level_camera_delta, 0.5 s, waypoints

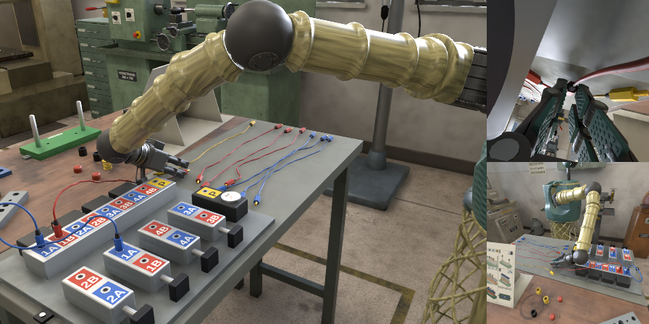R -190 514 1075, 53 56 63, -77 1 64, 14. Camera 548, 0 42 91, 100 1 0

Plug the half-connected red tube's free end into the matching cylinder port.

R520406438465498529486
